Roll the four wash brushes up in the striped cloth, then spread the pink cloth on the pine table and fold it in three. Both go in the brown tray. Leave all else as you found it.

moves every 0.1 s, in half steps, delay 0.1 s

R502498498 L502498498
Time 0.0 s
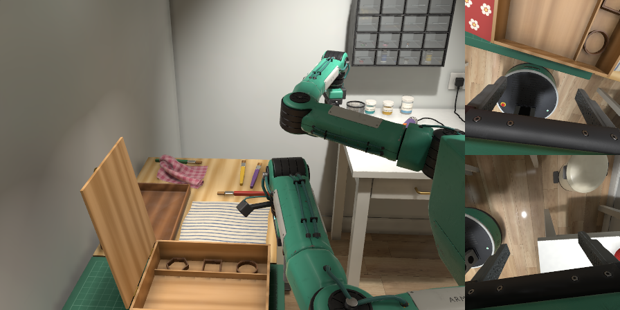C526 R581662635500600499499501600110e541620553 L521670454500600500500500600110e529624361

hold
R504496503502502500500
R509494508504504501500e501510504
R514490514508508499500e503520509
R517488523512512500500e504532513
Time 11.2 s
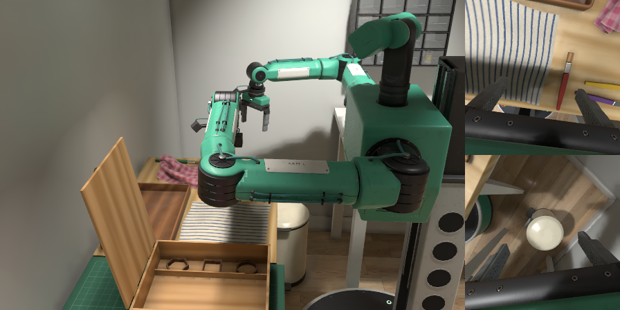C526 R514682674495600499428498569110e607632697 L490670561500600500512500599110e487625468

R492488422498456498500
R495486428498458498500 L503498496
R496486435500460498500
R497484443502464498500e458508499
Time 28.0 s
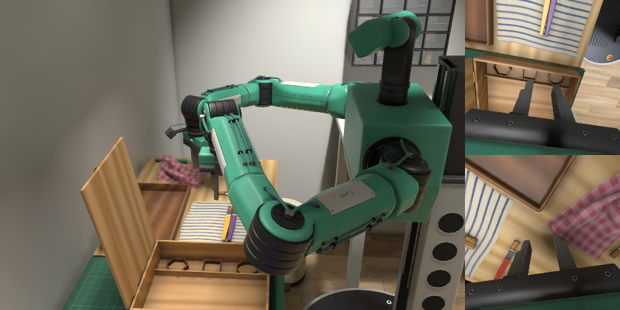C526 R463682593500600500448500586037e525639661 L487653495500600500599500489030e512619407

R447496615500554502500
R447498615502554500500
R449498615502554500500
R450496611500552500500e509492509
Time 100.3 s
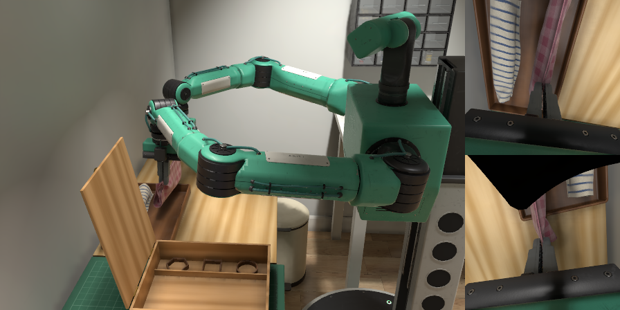C526 R443671585494599489401496513003e516620649 L438671543493599490599506487004e488619466

R433524424497500504500e450520409 L440524419495498503500
R465558442e469532440 L472556437
R502582464 L504582460
R535586483500500502500 L536582479
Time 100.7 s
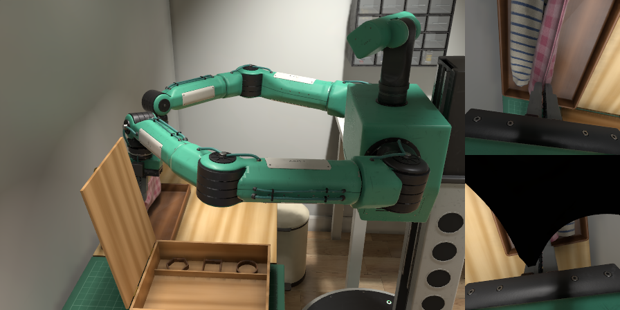C526 R433679571493599488401495512003e509625637 L428679529492599487599507488004e488624459

R550570492 L550568490
R553556496 L554550494
R547546499 L547540495
R536532502 L535530496
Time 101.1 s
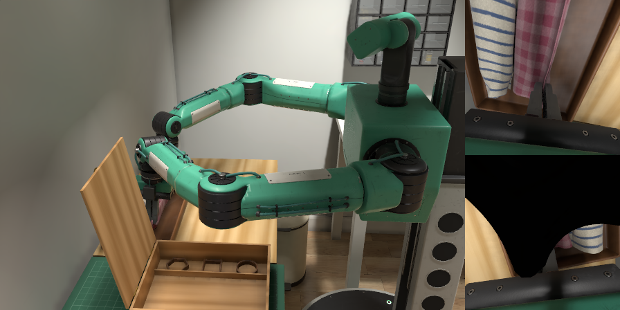C526 R442693568492599487401494512003e512632642 L437693527491599487599507488004e489630452

R526522500500500500530e506508511 L525522496500500500529
R516512501 L514510498
hold
hold
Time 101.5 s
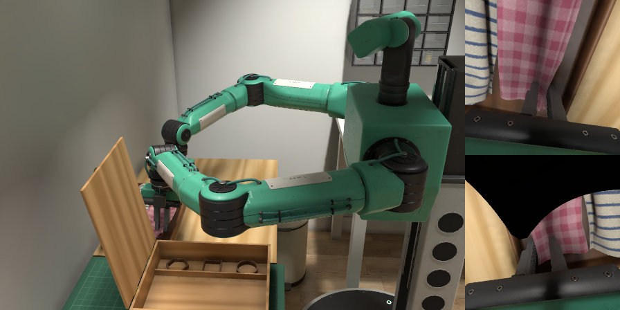C526 R446697568492599487401494512033e513632644 L441697526491599487599508488032e489632450

hold
hold
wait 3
L502498502
hold
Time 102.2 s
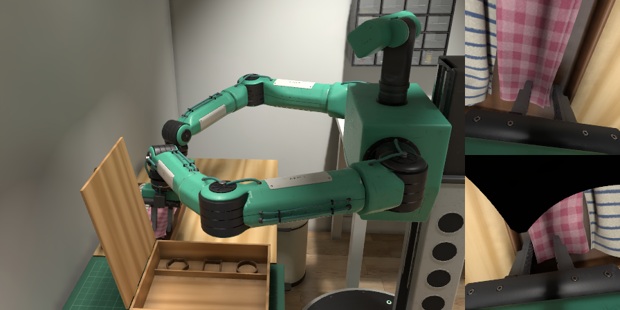C526 R446697568492599487401494512033e513632644 L441697526491599487599507488033e489632450

hold
hold
R502474500 L502476500
R502448500 L504448499
R512418500502500498500 L514420498500500498500e503464494
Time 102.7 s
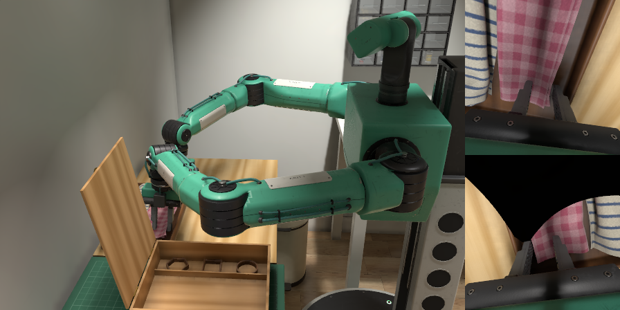C526 R446694568492599487401494512033e513630644 L441694526491599487599507488033e489629450

R528408500505498497537e504452503 L527408496503500496537e506456487
R556412505507498495500e512448514 L554412492507498495500e511462467
R582428509509500493500e520454526 L581428487509498493500e516474452
R597440512511500494500e524462530 L596440485509500491500e519482446
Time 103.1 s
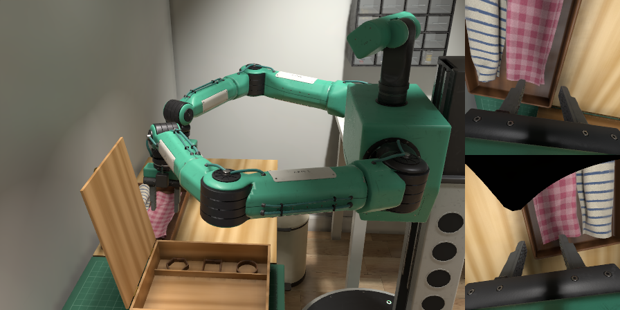C526 R454677569495599491401496511070e516620648 L449677525494599490599505489070e491621443

R596446509511500494500e522466526 L595446487511500492500e518486452
R582454509509500491500e516472517 L583456489511500492500e517492460
R564464506509498491500e509478508 L564468490509500491500e516496466
R536480504e504486501 L537482496
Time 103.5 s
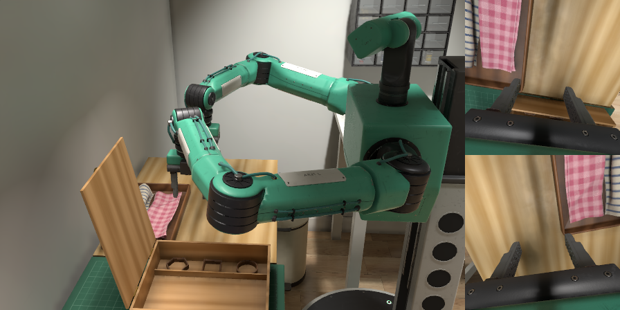C526 R472666571499600498401499511070e520613652 L466666522499600498599501489070e495619433

R514494500e500494498 L514492498
Re497500495
R502500500
L502500500
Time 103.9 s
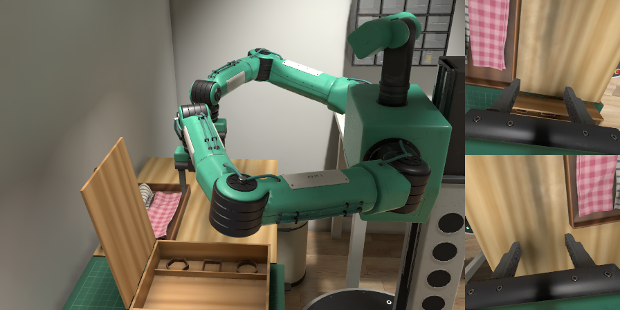C526 R474665571500600500401500511070e520612652 L469665522500600499599500489070e496618433

hold
hold
hold
hold
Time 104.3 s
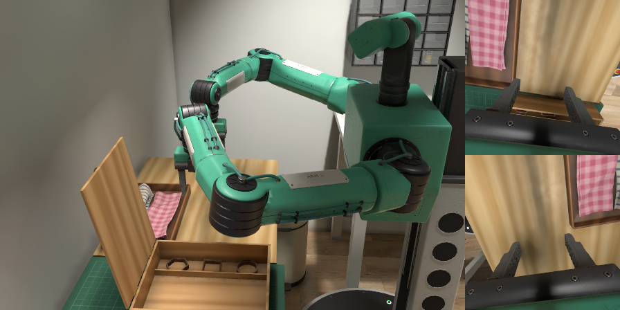C526 R474665571500600500401500510070e520612652 L469665522500600499599499489070e496618433

hold
hold
hold
hold
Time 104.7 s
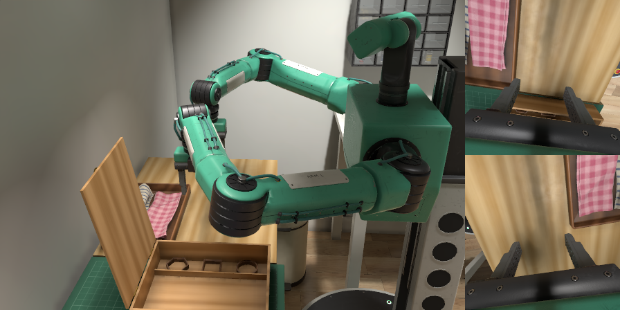C526 R474665571500600500401500510070e520612652 L469665522500600499599499489070e496618433

done
